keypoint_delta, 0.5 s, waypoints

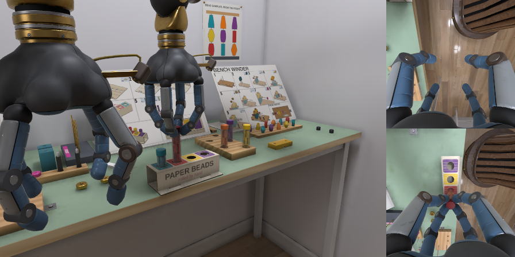R -45 148 568, 0 100 0, -19 0 -98, 16, tips 0 -18 177, 19 0 177, 0 18 178, -17 0 177. L -162 155 295, 0 100 0, 98 0 -18, 99, tips 0 60 179, 60 0 178, 0 -60 179, -60 0 179. Base. Camera 283, -1 25 97, 100 2 0

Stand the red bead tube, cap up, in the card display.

R501533499497500486502500515t500525483i464501473m499462472r537500472 L500500500t500500500i500499500m500500500r500500500 B500500500
